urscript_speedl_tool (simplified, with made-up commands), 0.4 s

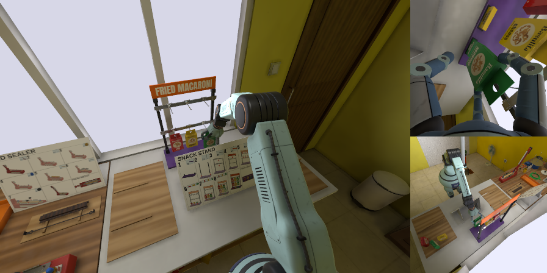R 38 621 681, -20 94 27, -35 -33 88, 87, tips 0 -58 147, 43 23 146, -43 22 147. Base. Camera 1578, 0 66 75, 100 0 0

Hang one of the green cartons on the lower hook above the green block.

speedl(in_tool([0.001, 0.011, 0.006, 0.00, 0.00, 0.00]), a=5)
rq_move(125)
set_thumb([0.000, 0.000, 0.000])
set_index([0.000, 0.000, 0.000])
set_middle([0.000, 0.000, 0.000])
set_base([0.000, 0.000, 0.000])
